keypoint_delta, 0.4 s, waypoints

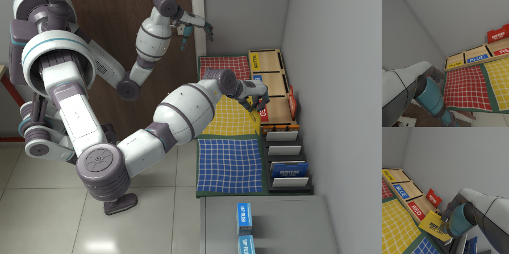R 162 906 805, 13 99 5, 93 -14 33, 0, tips 22 46 153, 30 65 155, 6 66 155. L -46 924 1240, 0 100 0, -91 0 -41, 119, tips 21 14 152, 30 -130 154, 6 -130 154. Base. Camera 1125, -6 78 62, 100 8 0

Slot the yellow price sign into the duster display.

R499498507500500499500500499t502516494i500489496m500495498 L500499500500500500500500500 B500500500
